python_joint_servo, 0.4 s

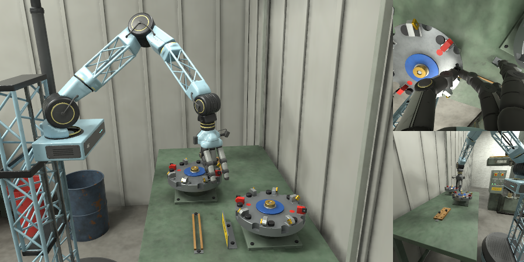R joints -28 48 -50 109 50 48 17, 684 -99 1018, 1 0 -100, 40 -92 0, 0, tips 0 -13 176, 30 97 176, 0 9 179, -30 98 175. Torso joints 625. Base. Camera 631 -1371 1595, 0 95 -31, 100 -1 -3
arm.servo_j([-0.488, 0.836, -0.879, 1.895, 0.876, 0.845, 0.296])
arm.gripper.move(0.000)
arm.move_thumb(0.000, -0.013, 0.176)
arm.move_index(0.030, 0.097, 0.176)
arm.move_middle(0.000, 0.009, 0.179)
arm.move_ring(-0.030, 0.098, 0.175)
torso.move(0.625)
base.move(0.000, 0.000, 0.000)

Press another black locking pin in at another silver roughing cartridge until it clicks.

arm.servo_j([-0.482, 0.846, -0.867, 1.893, 0.885, 0.836, 0.293])
arm.move_thumb(0.000, 0.004, 0.168)
arm.move_middle(0.000, -0.017, 0.164)
arm.move_ring(-0.030, 0.099, 0.175)
